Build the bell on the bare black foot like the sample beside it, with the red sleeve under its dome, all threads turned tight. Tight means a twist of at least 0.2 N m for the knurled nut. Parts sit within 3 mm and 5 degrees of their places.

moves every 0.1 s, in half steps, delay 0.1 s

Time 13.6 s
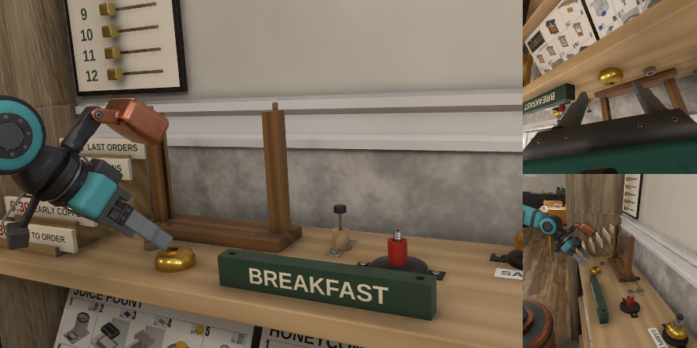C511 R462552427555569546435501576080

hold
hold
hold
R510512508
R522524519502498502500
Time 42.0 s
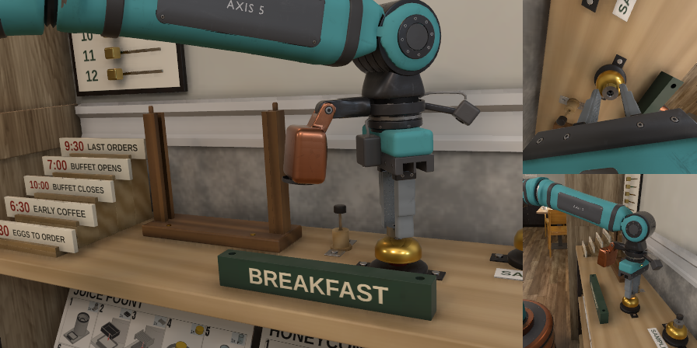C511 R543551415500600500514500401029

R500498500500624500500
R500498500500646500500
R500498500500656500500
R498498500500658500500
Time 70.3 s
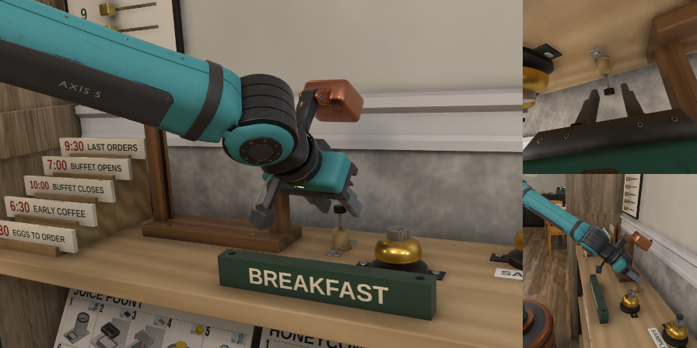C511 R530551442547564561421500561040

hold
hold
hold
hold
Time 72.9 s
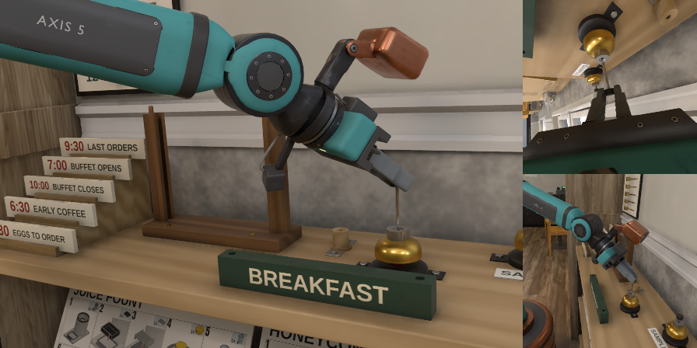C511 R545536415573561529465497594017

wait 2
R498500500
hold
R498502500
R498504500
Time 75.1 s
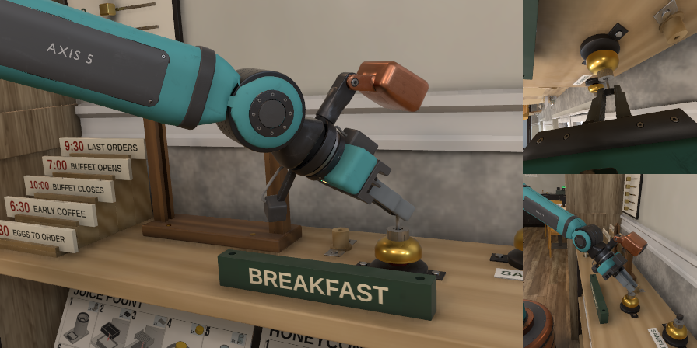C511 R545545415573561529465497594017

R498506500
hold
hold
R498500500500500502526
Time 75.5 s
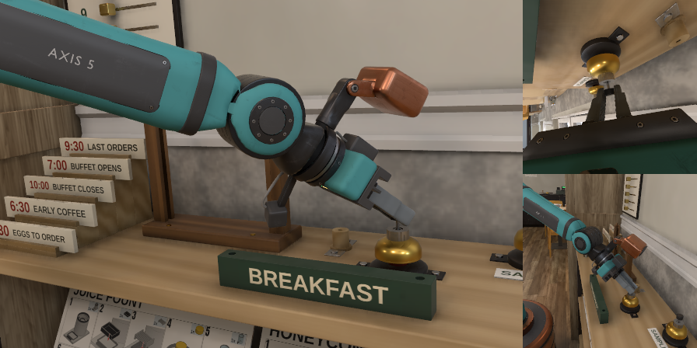C511 R545547415574561529465498594017

hold
hold
hold
R487488494
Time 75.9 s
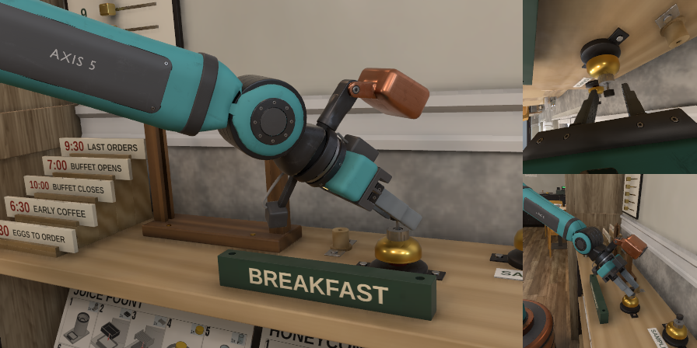C511 R545547415573562529465497594043

R472474489
R452452480500500500535
R434426473
R423408469
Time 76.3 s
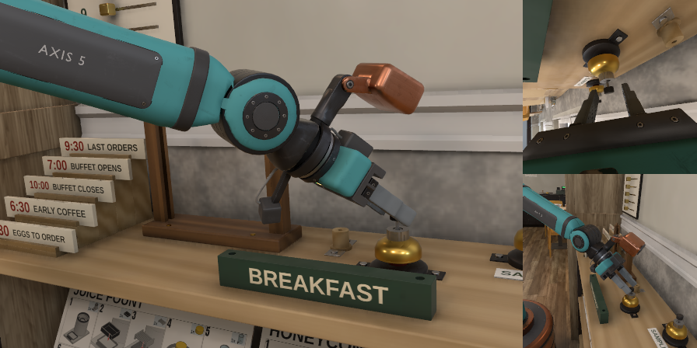C511 R542545414573562529465497594044

R421400467
R430406472
R445422477
R463444486
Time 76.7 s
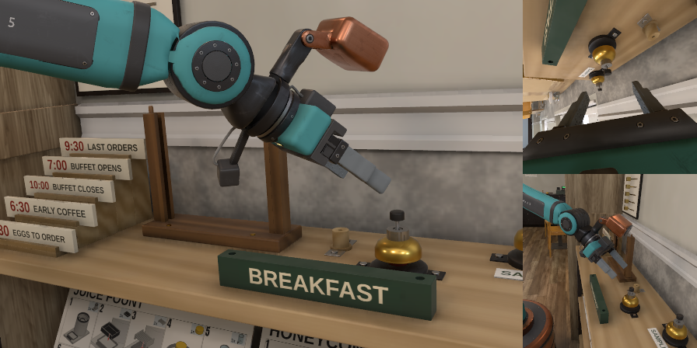C511 R531531410573562529465497594078

R480468491
hold
hold
hold
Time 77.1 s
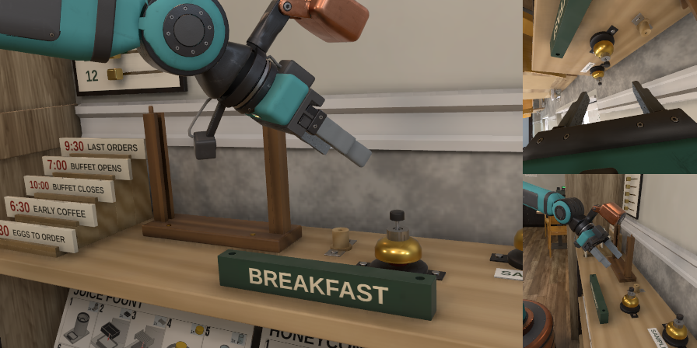C511 R526524408573562529465497594078

hold
hold
hold
hold
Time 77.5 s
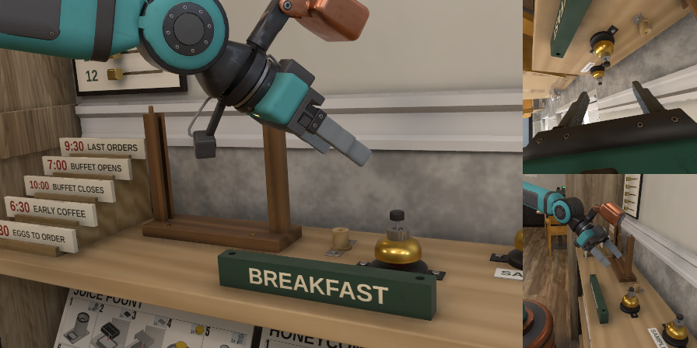C511 R526524408573562529465497594078

hold
hold
hold
hold
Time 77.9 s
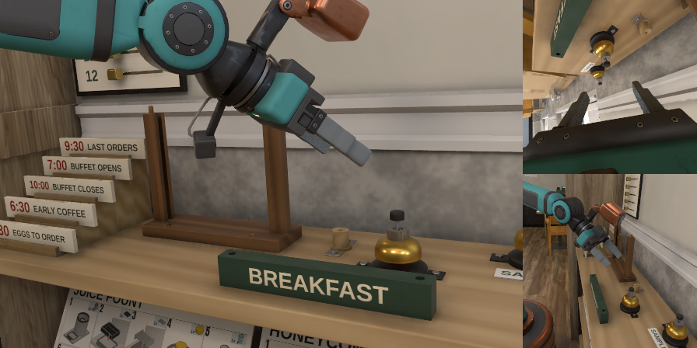C511 R526524408573562529465497594078

done
